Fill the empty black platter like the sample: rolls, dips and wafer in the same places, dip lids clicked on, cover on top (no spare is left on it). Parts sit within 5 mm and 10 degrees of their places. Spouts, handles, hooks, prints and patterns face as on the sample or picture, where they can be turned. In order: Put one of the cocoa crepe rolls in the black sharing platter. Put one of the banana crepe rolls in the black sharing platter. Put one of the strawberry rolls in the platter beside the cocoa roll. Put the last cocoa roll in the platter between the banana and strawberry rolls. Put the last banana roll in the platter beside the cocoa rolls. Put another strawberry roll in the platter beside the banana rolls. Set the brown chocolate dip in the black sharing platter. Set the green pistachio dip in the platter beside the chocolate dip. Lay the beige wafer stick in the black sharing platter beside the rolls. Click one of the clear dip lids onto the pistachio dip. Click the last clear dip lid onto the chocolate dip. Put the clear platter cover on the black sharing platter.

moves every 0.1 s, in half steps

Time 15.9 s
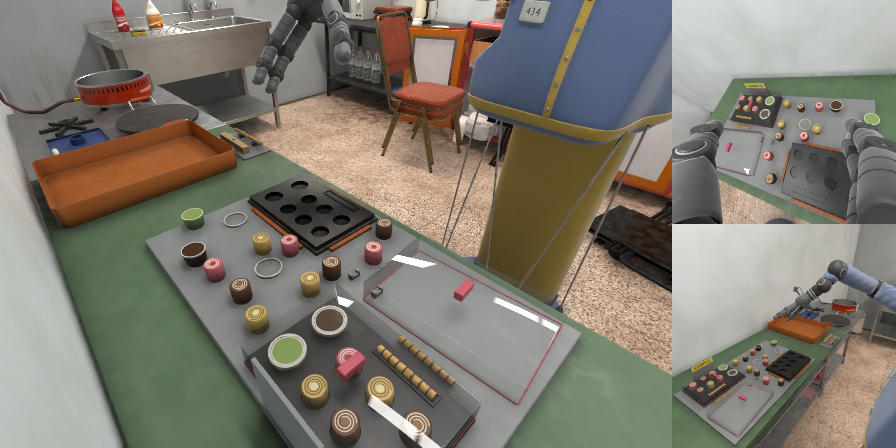C536 R483534411478567429424534556152t500408677i515590678m485590678e466505567

R504498500t500501500i500499500m500499500
R503498498t500509500i500491500m500491500
R501500497t500512500i500488500m500488500
R500506493503502498500t500511500i500489500m500489500
R497516488505506497500t500509499i500490499m500490499
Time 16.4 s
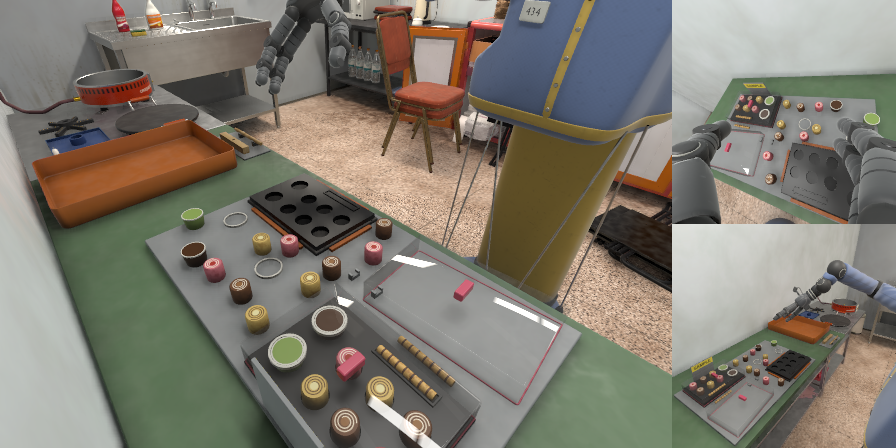C536 R482535410478568430425534556136t500420677i515579679m485579679e465506566

R494522478507508496500t500507500i500489500m500489500
R492526475509510495500t500506500i500489500m500489500
R490528473510510494500t500506500i500489500m500489500
R490530473510512494500t500507500i500489500m500489500
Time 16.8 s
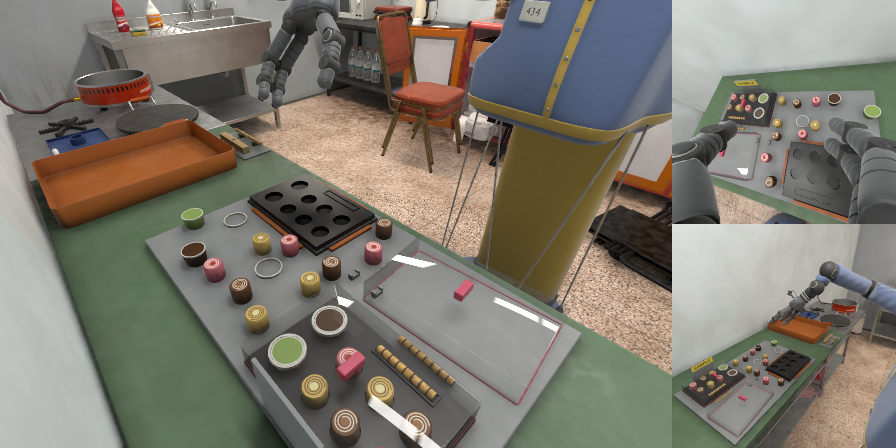C536 R480541406477573435430534563115t500428677i515566678m485566678e463506556

R488528472509512495500t500507500i500489500m500489500
R488528472509512495500t500508500i500489500m500489500
R490530473509512495500t500508500i500489500m500489500e500416477
R490528473509512495500t500509500i500488500m500488500e502396480
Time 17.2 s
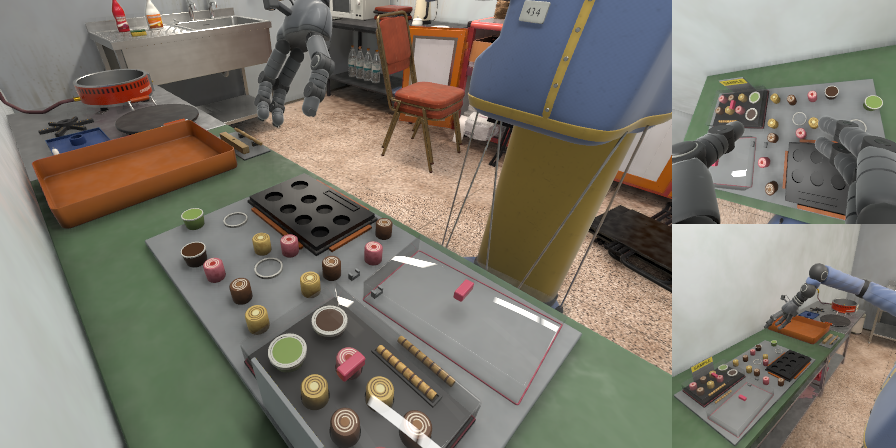C536 R477548400475578442437533571093t500437677i515553678m485553678e461502547

R488528472510514494500t500509500i500488500m500488500e500422469
R488528472510514494500t500509500i500488500m500488500e498464459
R488532472509512495500t500509500i500488500m500488500e500476453
R488528472510512496500t500510500i500488500m500488500e500474453
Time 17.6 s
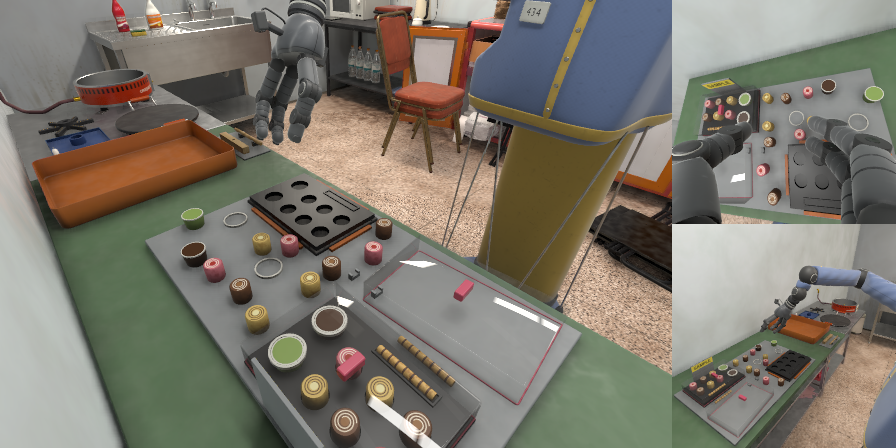C536 R473555394474583450446530579069t500447677i515539678m485539678e461489537

R490528473510512496500t500511500i500494500m500494500e501478448
R490530473510512496500t500512500i500495500m500495500e503472451
R490530473508514498500t500512500e504476449
R489526474508514498500t500501499e503492447
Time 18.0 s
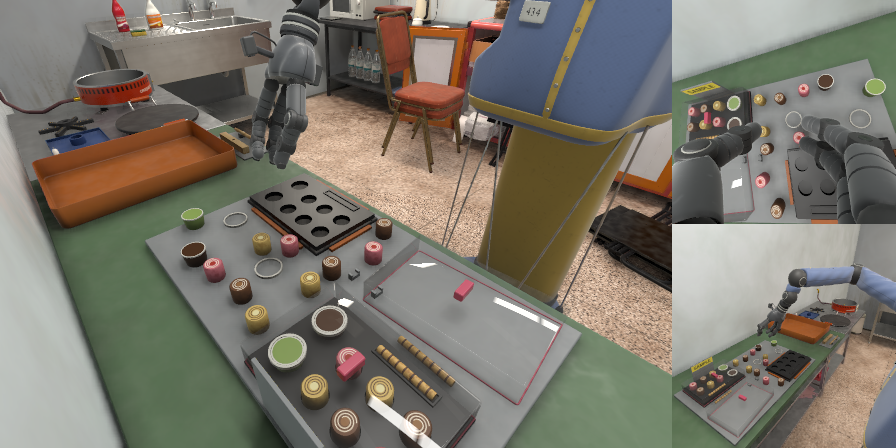C536 R470562389472586458455527585048t500461677i515531678m485531678e462482526

R489530474508512498500t500506498i500494498m500494498e505488447
R488530472508512498500t500505500i500500499m500500499e509476445
R489528471508514498500t500507499i500496499m500496499e509478443
R490528473508514498500t500511498i500494499m500494499e510484440
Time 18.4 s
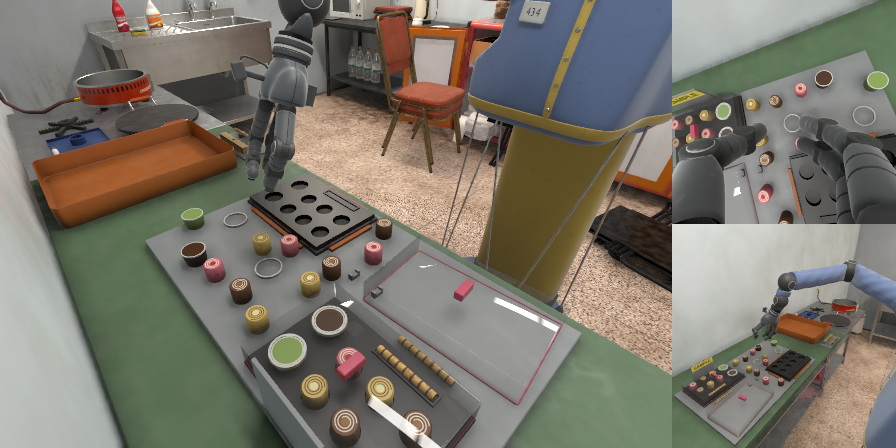C536 R467569383471589466464522591039t500467676i515529677m485529677e463478513

R489530474509514499500t500499500i500502501m500502501e513476438
R488528472509512499500t500499501e514480439
R489528471509512499500e512500439
R490530473509514499500t500499501e510514440
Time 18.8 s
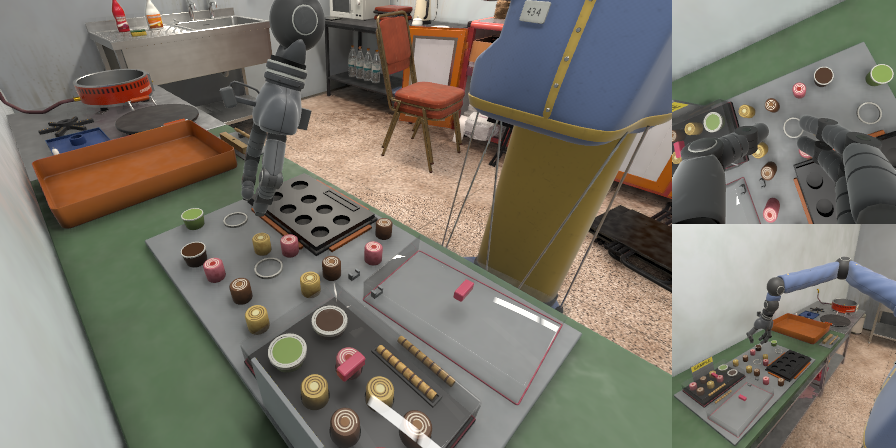C536 R464577377469592475473517595039t500468676i515530678m485530678e466474500

R489530474509514499500e514502439
R489532471507514500500e520490436
R489528471507514500500e521490435
R490528473507514500500e520506436
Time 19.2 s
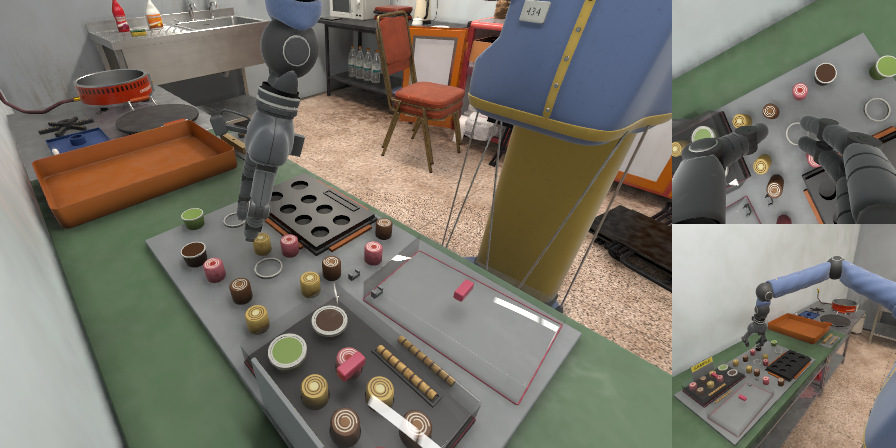C536 R461584372468593484484511598040t500468677i515530678m485530678e470473486

R488530472507514500500e517520440
R489532474507514500500e521516435
R488530472508514502500e530498430
R489528471508512502500e533498428
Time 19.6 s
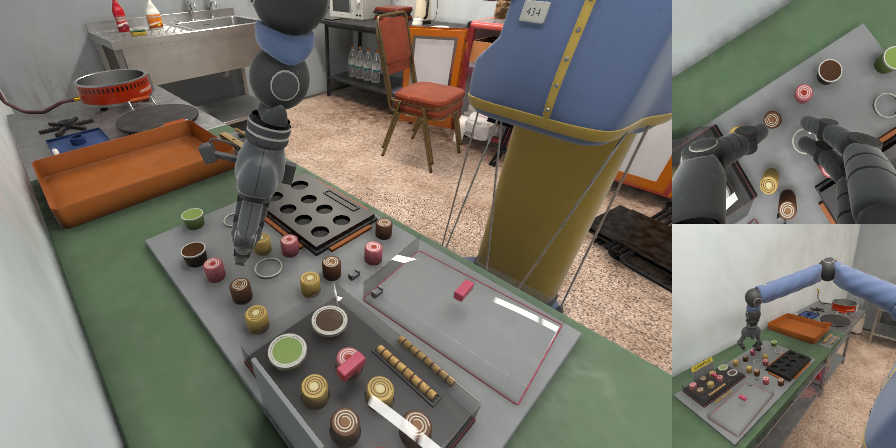C536 R457591366467594493494505600040t500468677i515530678m485530678e475474472

R490528473507512503500
R491530477507512503500
R494528483504510502500
R497524488503506501500
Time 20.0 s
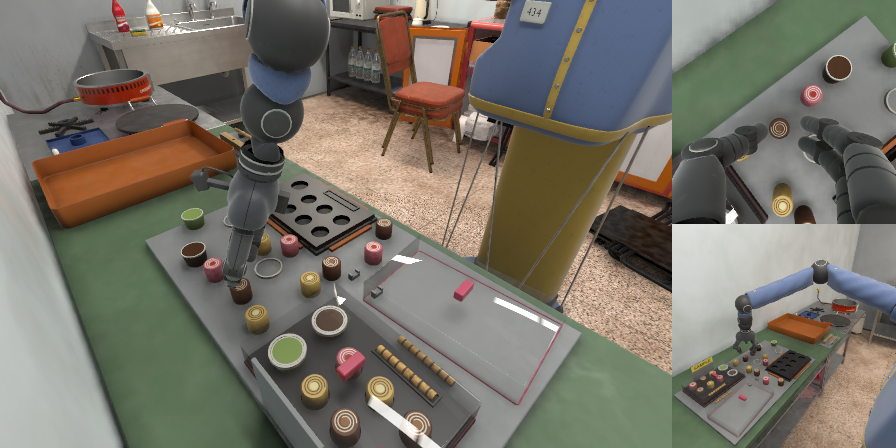C536 R455598361466594500503501600040t500468677i515530678m485530678e480478461

R500516496
R502508499
hold
hold
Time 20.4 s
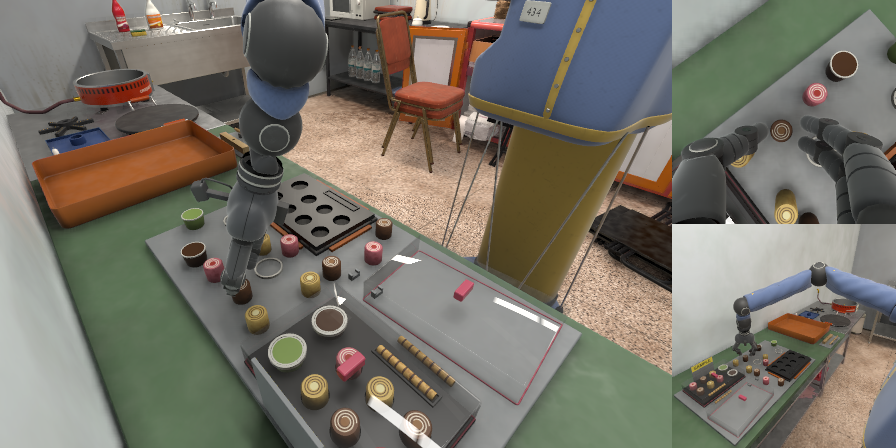C536 R454601361466594501504500600040t500468677i515530678m485530678e481480459

hold
hold
hold
R504494500
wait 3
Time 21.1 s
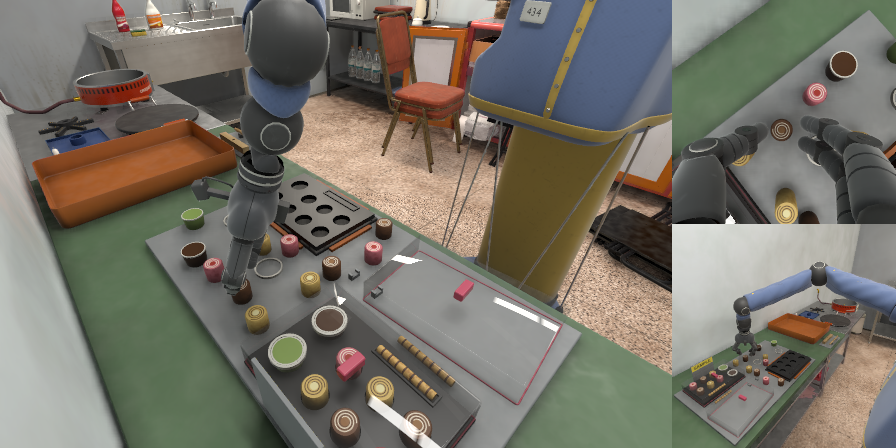C536 R455600360466594501504500600040t500468677i515530678m485530678e481479459

R503500498
R502502496
R501506494
R501512494
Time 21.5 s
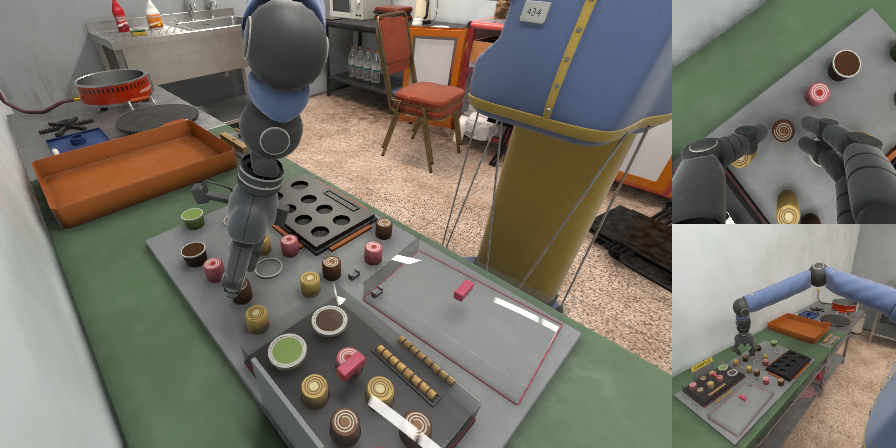C536 R454602360466594501504500600040t500468677i515530678m485530678e481480459

R502518496
R502518499t500505500i500496500m500496500
R501514502i500495500m500495500
R503510501t500505500i500495500m500495500
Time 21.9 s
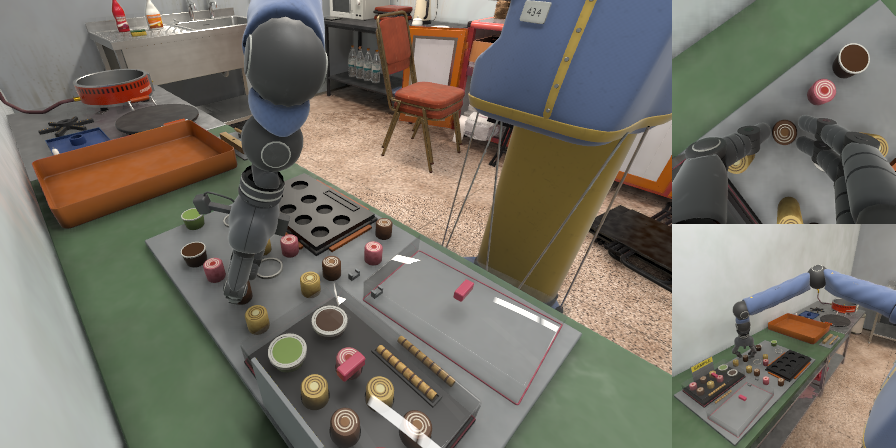C536 R454606360466594501504500600032t500472677i515527678m485527678e481483458

R503504501t500505500i500495500m500495500
Rt500505500i500495500m500495500
Rt500505500i500495500m500495500
Rt500500499i500495500m500500499
Rt500503499i500498499m500498499
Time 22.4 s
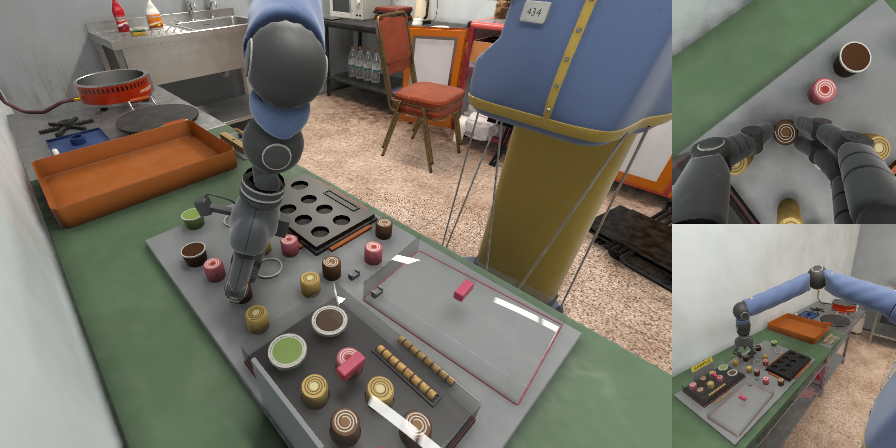C536 R454606360466594501504500600026t500475677i515523679m485524679e481483458

Rt500504499m500497499
Rt500505499
R504490500
R507476503501498502500i500498499
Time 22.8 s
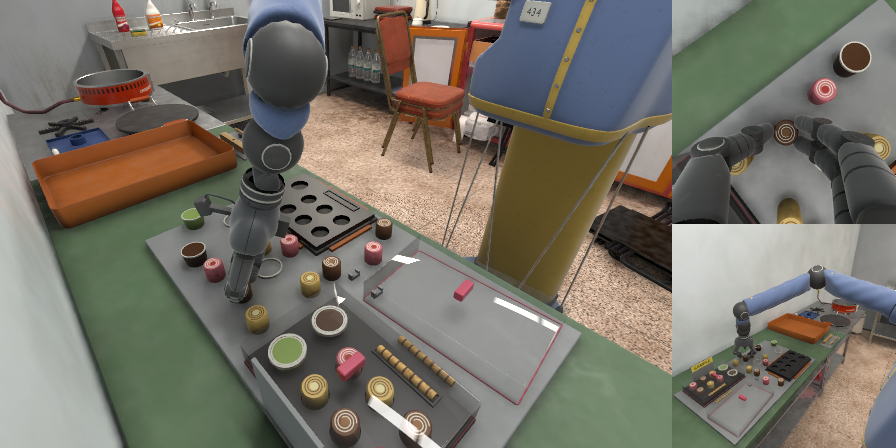C536 R454606360466594501504500600025t500476677i515523678m485524678e481483458

R514454515501488502500
R528438530500476500500
R544440553500458500500
R560456571500442500500
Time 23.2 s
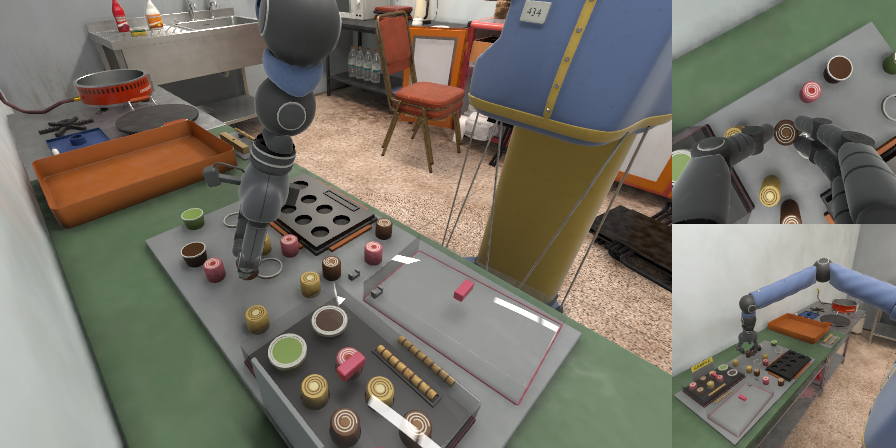C536 R460596366466594495486500599024t500476677i515522678m485524678e477474469

R570476584500432500500e460462618
R573492589501428497500e463472624
R575500588502428496500
R575500588501426497500
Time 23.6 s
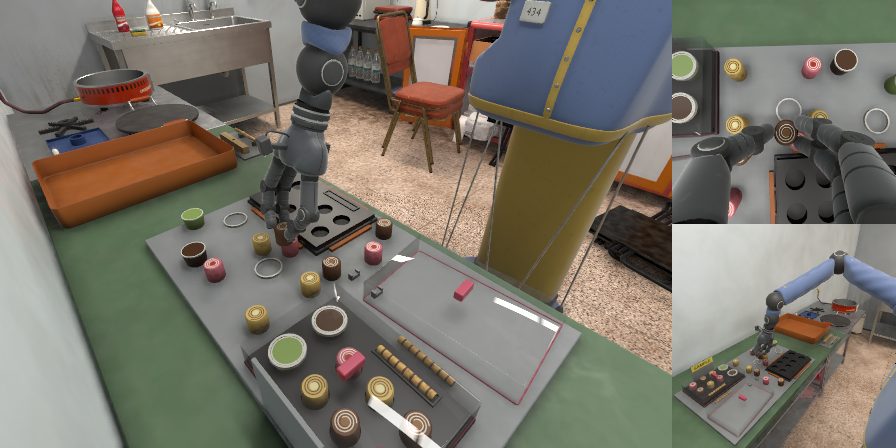C536 R475593383472594479439499579024t500476677i515522678m485524678e470466494

R575498588501426497500
R573498589501426497500
R571500585501428497500e485508617
R568504580501432497500
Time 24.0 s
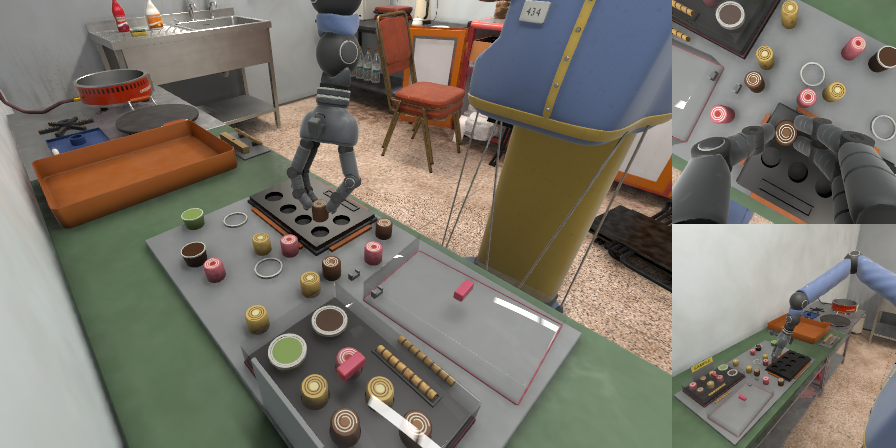C536 R491593402487594468407499536024t500477677i515522678m485524678e466466520

R554518561502448499500
R538532542502464499500
R521532522501478497500
R510522508
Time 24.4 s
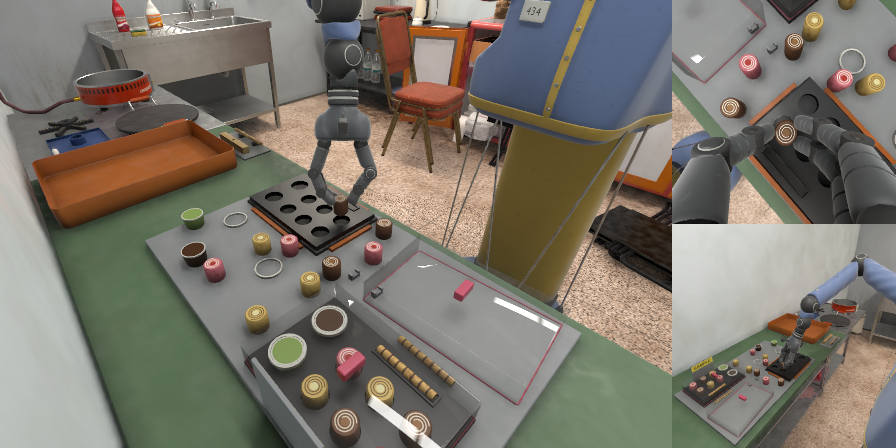C536 R499598412497594466400499507024t500477677i515522678m485524678e464471530

R504510502
hold
hold
R503498498
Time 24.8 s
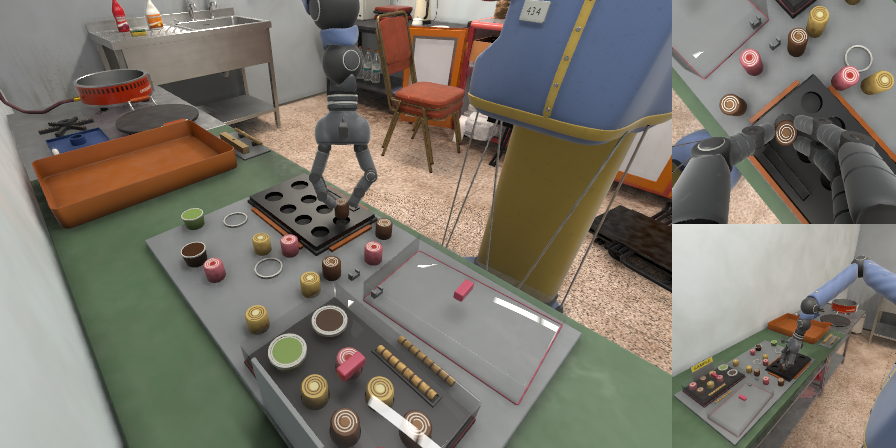C536 R499600412498594466400500507024t500477677i515522678m485524678e464472531

R501500494
R501502490500502500500
R503504489
R503508493
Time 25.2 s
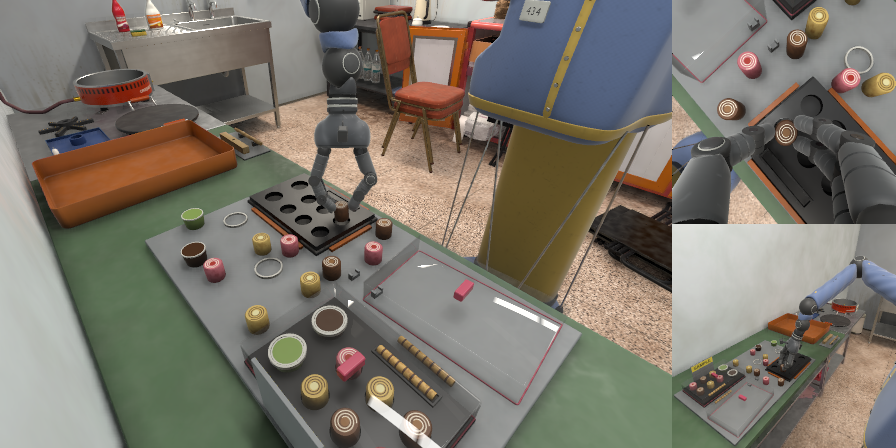C536 R499601410498594466400500508023t500477677i515522678m485524678e464473529

R503510498m500496499
R503512501
R502512499t500502499i500499500m500497499
R503508498t500501500m500499500
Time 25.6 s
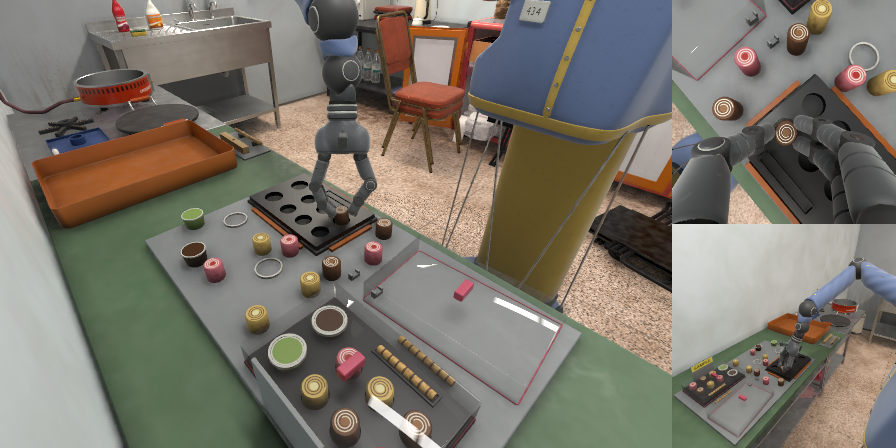C536 R499604410498594466400500508023t500477676i515522678m485523678e463475528

R503504498t500499500i500501500m500501500
Rt500498500i500503500m500503500
Rt500496500i500504500m500504500
Rt500495500i500505500m500505500
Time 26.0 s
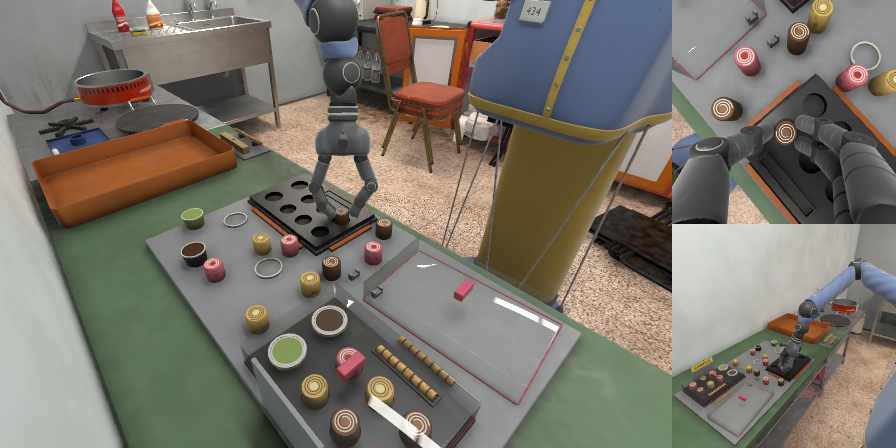C536 R499605410498594466400500508029t500474677i515525678m485526678e463476528

Rt500495500i500504500
hold
hold
R502490499501502502500
R498482497501504502500e503486498
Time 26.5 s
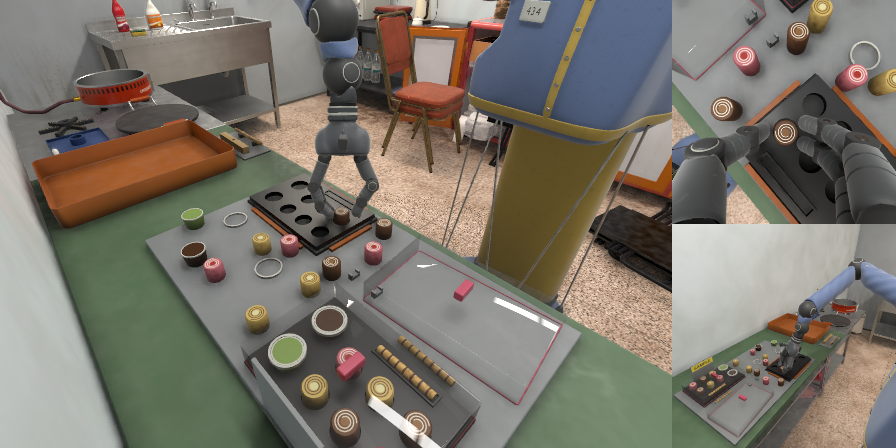C536 R499604410497594466400500508036t500470677i515528678m485529678e463475528

R485468491502510499500e506476499
R469460484503520498500t500498500i500503501m500502500
R443468472504536500500
R422484461504548500500i500502500
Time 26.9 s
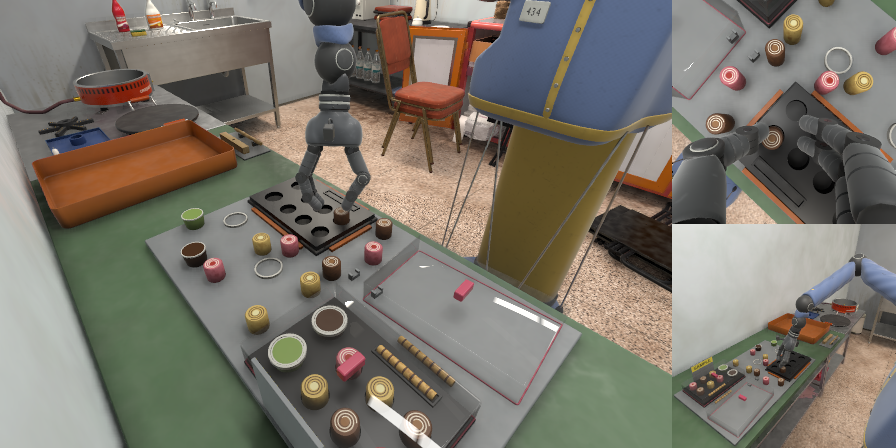C536 R492598407493595468403501524039t500468677i515530678m485530678e464470525

R408494453504556500500e504496449
R404498451503560501500
R407496452500558504500
R416498458499554506500
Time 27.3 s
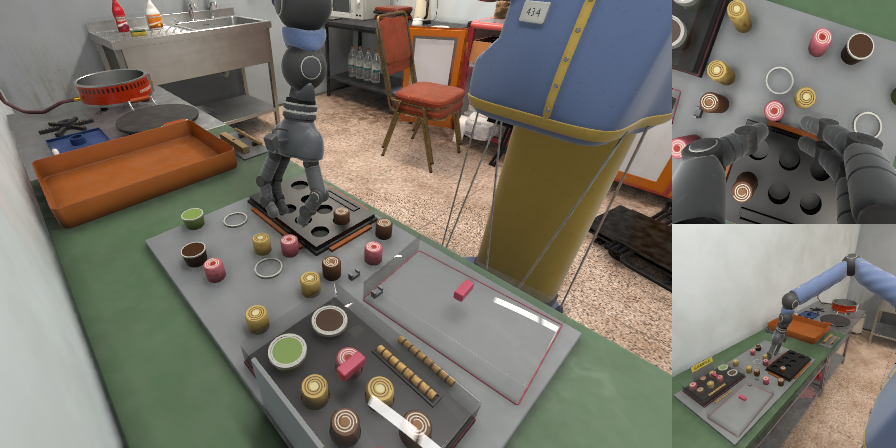C536 R471598397482595476421501561040t500468677i515530678m485531678e465470513

R433504468498542504500
R456512478498528504500
R478512488498516504500
R494506494499506503500
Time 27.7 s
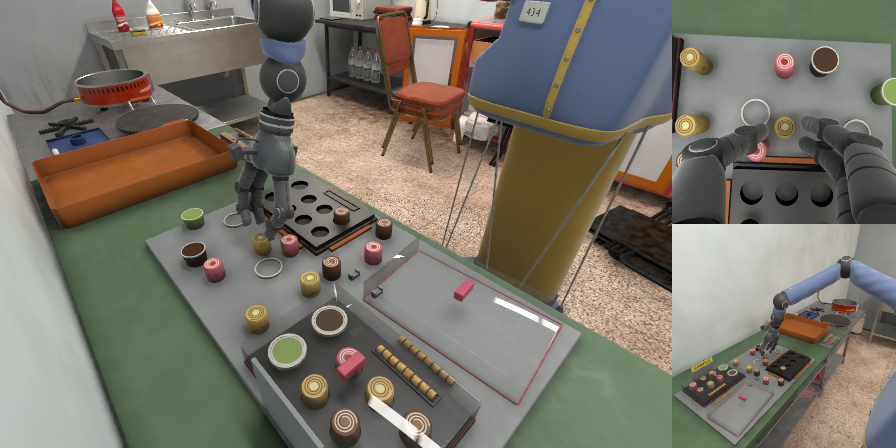C536 R459600392475595480438501578040t500468677i515530678m485531678e466473506

R502502499
hold
hold
hold
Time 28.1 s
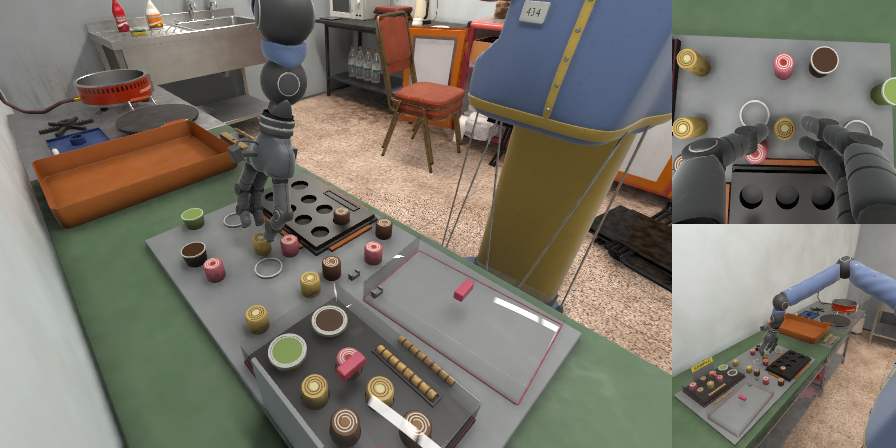C536 R459600392475595480438500578040t500468677i515530678m485531678e466473506

R502500499e501498497
R502502499e500504493
R501506497e499510494
R501512497
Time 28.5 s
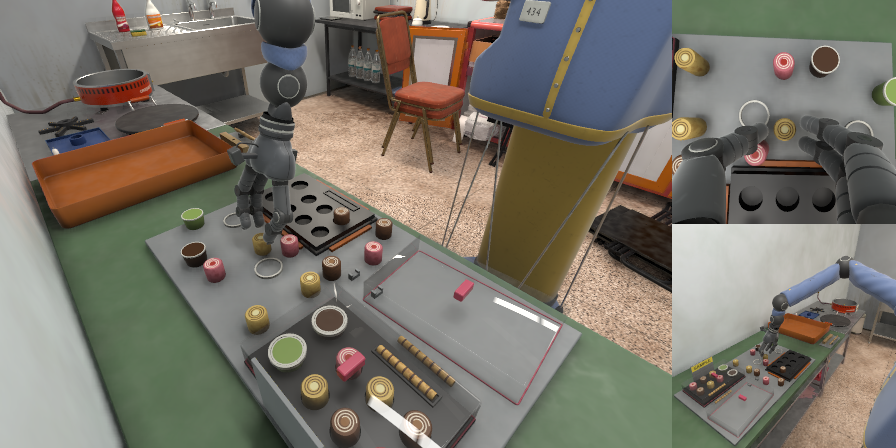C536 R459602392475595480438500578040t500468677i515530678m485531678e466473505

R502518499
R503520501t500505500i500496500m500495500
R503516501m500494500
R504510500t500505500i500496500
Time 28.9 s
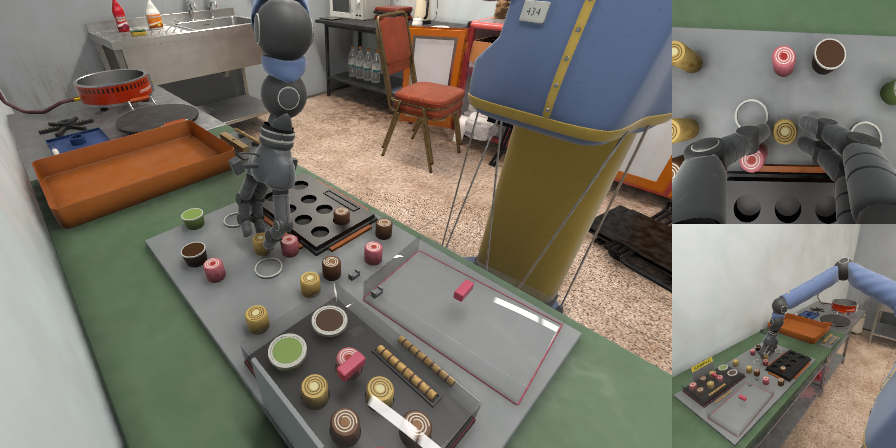C536 R459606391475595480438500578034t500471677i515528678m485528678e465476504

R504504500t500505500i500496500m500494500
Rt500505500i500496500m500494500
Rt500505500i500496500m500494500
Rt500501499i500500501m500498499
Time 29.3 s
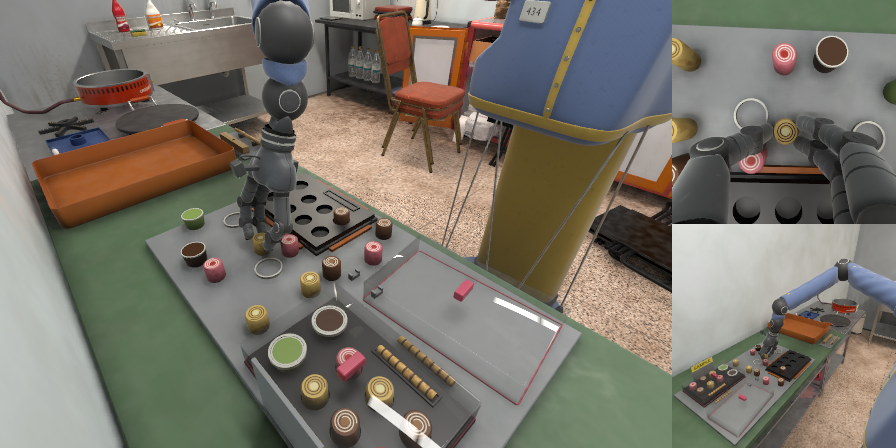C536 R459607391475595480438500578027t500475677i515525678m485523679e465476504

Rt500504498i500499499m500497498
R502498499
R502496499i500497499m500496499
R502488499
